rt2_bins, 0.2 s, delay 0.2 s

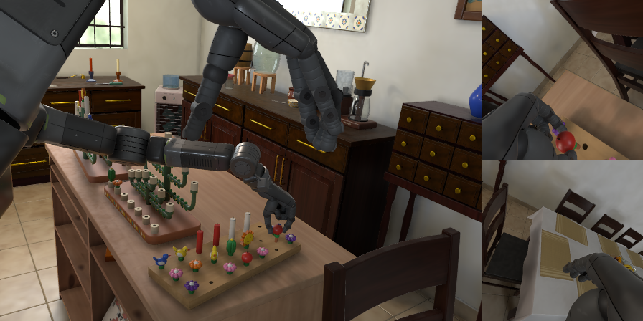R 440 -321 534, 0 0 -100, 100 0 0, 96, tips 15 -12 123, 21 106 124, 4 106 125, -13 107 122, -28 104 102. L 670 280 90, 0 0 -100, -100 -8 0, 12, tips 15 -28 124, 15 -66 125, 6 -44 71, -10 -41 62, -21 -40 57. Base. Camera 352 -688 637, 19 92 -34, 98 -17 8

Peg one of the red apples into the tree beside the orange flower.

0 128 128 128 128 128 128 0 128 128 128 128 128 128 128 128 128 128 128 128 128 128 128 103 144 149 127 128 132 255 128 128 128 128 128 128 128 128 127 128 128 127 128 128 127 128 128 128
